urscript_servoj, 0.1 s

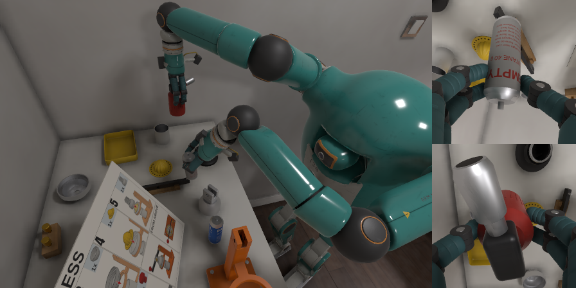R joints 142 10 107 99 -116 -91 -155, 441 -429 235, 0 1 -100, 21 98 1, 44, tips 0 -31 145, 12 30 146, -12 31 146. L joints 106 17 -57 84 -115 73 130, 509 -224 158, 30 -51 -81, 75 65 -13, 28, tips 0 22 144, 12 -23 146, -12 -22 146. Torso joints 418. Camera 734 198 666, -44 -59 -68, -83 55 6
servoj([2.4724, 0.1748, 1.8596, 1.7297, -2.0185, -1.5924, -2.7096]) # right
rq_move(166) # right
set_thumb([0.000, -0.031, 0.145]) # right
set_index([0.012, 0.030, 0.146]) # right
set_middle([-0.012, 0.031, 0.146]) # right
servoj([1.8425, 0.2959, -1.0003, 1.4652, -2.0150, 1.2815, 2.2660]) # left
rq_move(199) # left
set_thumb([0.000, 0.022, 0.144]) # left
set_index([0.012, -0.023, 0.146]) # left
set_middle([-0.012, -0.022, 0.146]) # left
set_torso([0.418])

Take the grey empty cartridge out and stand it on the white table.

servoj([2.4727, 0.1752, 1.8590, 1.7291, -2.0193, -1.5932, -2.7095]) # right
rq_move(197) # right
set_thumb([0.000, 0.000, 0.135]) # right
set_index([0.012, 0.006, 0.138]) # right
set_middle([-0.012, 0.005, 0.138]) # right
servoj([1.8619, 0.2504, -1.0867, 1.4535, -2.2258, 1.3572, 2.5742]) # left
rq_move(230) # left
set_thumb([0.000, -0.002, 0.133]) # left
set_index([0.012, -0.003, 0.139]) # left
set_middle([-0.012, -0.003, 0.139]) # left
